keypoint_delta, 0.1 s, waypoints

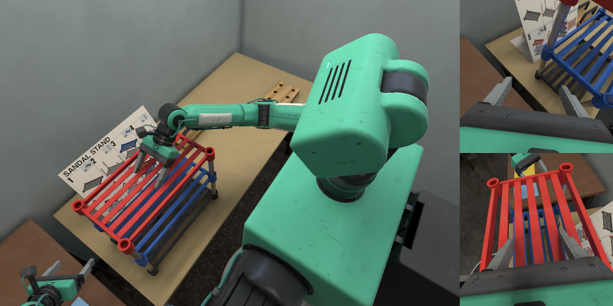R -262 726 422, -43 66 -62, -82 0 57, 84. L -469 841 184, -4 65 76, 100 -1 6, 90. Base. Camera 1074, 0 82 58, 100 0 0

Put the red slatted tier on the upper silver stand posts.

R500501500508501494491501505 L500500501500500498500500499 B500500500
